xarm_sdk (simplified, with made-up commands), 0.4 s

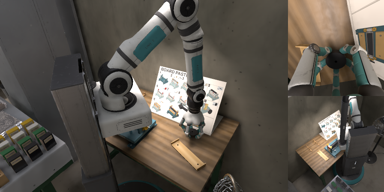R 414 17 42, -3 0 -100, 79 -61 -3, 49, tips 0 -32 146, 28 -10 146, 19 26 146, -19 28 146, -30 -9 146. Base. Camera 1 -697 841, 19 81 -56, 95 -29 -9
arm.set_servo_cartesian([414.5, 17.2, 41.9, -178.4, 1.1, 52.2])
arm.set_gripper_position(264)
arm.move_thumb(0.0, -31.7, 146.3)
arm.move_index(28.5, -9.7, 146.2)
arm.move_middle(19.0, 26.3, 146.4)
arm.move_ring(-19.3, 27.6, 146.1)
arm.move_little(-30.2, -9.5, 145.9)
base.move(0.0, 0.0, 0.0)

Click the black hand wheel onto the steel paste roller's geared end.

arm.set_servo_cartesian([314.0, -14.1, 76.2, -160.9, 13.2, 44.6])
arm.set_gripper_position(184)
arm.move_thumb(0.0, -14.5, 138.7)
arm.move_index(6.5, -2.1, 135.0)
arm.move_middle(4.7, 6.3, 135.2)
arm.move_ring(-5.5, 7.2, 135.5)
arm.move_little(-8.2, -2.9, 135.4)
base.move(-0.1, 0.0, 0.0)
